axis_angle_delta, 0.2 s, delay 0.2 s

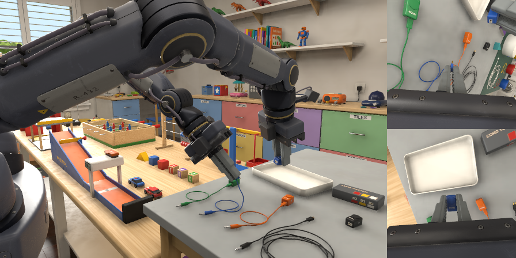R 700 -223 94, 33 18 -93, -12 -96 -23, 17. L 564 -198 70, 36 -57 -74, 34 -66 67, 4. Camera 165 -693 304, 50 84 -19, 86 -51 -2

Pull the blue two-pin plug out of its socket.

right position: 6.1 -0.4 -2.9; rotation: -0.80 -0.39 0.46 12.5; gripper: 0.1
left position: 2.1 0.0 -2.4; rotation: 0.72 0.54 0.44 11.1; gripper: 0.0
